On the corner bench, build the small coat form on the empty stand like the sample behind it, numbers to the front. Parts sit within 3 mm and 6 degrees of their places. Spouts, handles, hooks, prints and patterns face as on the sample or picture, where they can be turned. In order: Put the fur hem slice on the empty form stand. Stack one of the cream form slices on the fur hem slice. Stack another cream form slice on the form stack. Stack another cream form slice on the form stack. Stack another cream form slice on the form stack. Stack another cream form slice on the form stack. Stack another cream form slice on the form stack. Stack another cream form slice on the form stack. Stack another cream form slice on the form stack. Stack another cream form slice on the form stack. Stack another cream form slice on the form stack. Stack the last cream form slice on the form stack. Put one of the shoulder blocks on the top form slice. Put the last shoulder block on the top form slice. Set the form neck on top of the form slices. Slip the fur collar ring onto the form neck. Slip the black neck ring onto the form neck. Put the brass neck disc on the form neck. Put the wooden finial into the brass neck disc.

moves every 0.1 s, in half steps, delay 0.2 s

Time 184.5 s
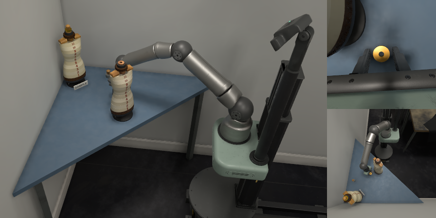C544 R458843617488597477411500547044e537742598

R500500500500500500497
R500500500500500500497
R500500500500500500497
R500500500500500500497
R500500500500500500497
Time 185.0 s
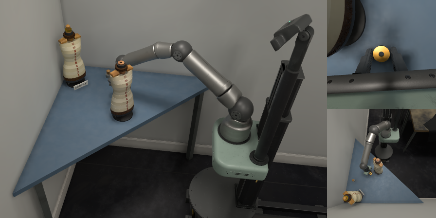C544 R458843617488597477411500547037e537742598

R500500500500500500497
hold
R500500500500500500497
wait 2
R500478500
R503454500
R508432504500504500500
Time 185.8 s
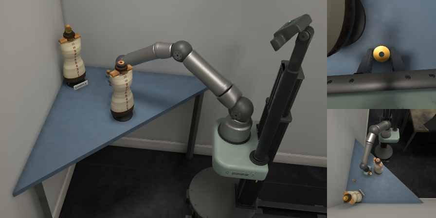C544 R458843617488597477411500547033e537742598

R515420506500508500500
R519408505500510500500e531446478
R521400507500510500500
R521396507500510500500
R520396510500512500500
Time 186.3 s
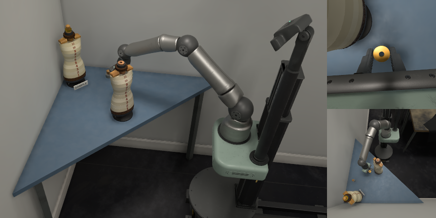C544 R461824618487597478414500551033e543731595

R521396507499510498500
R521398507499510498500
R520398510500512500500
R522398508500512500500
R521398507502510499500
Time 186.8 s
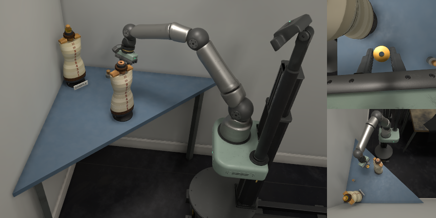C544 R467795620485597479420500560033e553719590

R519400505500510500500
R515408493500510500500
R508418481499512498500
R498432458499512498500
R493444442500510500500
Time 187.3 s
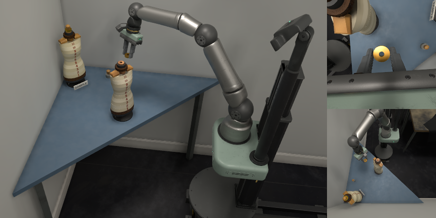C544 R472767621482597482427500568033e561712586

R485456423500510500500
R480468412500512500500
R477478412498510501500
R480482422498508501500
R488502451
